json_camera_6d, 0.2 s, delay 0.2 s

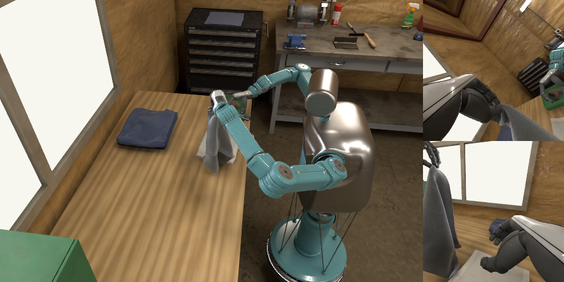R 116 -144 1654, -31 95 0, -95 -31 -2, 39, tips 15 20 124, 21 74 125, 4 74 125. L 19 -149 1351, -18 20 96, 21 96 -16, 0, tips 15 -42 122, 20 -59 126, 3 -54 124. Base. Camera 1979, 1 -77 -64
{"right": {"position": [0.116, -0.144, 1.654], "rotation": [0.022, 0.003, -1.000, -0.951, -0.309, -0.022], "gripper": 0.039, "thumb": [0.015, 0.020, 0.124], "index": [0.021, 0.074, 0.125], "middle": [0.004, 0.074, 0.125]}, "left": {"position": [0.019, -0.149, 1.351], "rotation": [0.960, -0.178, 0.215, 0.213, 0.965, -0.155], "gripper": 0.000, "thumb": [0.015, -0.042, 0.122], "index": [0.020, -0.059, 0.126], "middle": [0.003, -0.054, 0.124]}, "base": [0.000, 0.000, 0.000]}

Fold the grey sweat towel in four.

{"right": {"position": [0.116, -0.144, 1.654], "rotation": [0.022, 0.003, -1.000, -0.951, -0.309, -0.021], "gripper": 0.039, "thumb": [0.015, 0.020, 0.124], "index": [0.021, 0.074, 0.125], "middle": [0.004, 0.074, 0.125]}, "left": {"position": [0.019, -0.150, 1.350], "rotation": [0.960, -0.178, 0.215, 0.213, 0.965, -0.155], "gripper": 0.000, "thumb": [0.021, -0.074, 0.104], "index": [0.020, -0.032, 0.113], "middle": [0.005, -0.043, 0.118]}, "base": [0.000, 0.000, 0.000]}
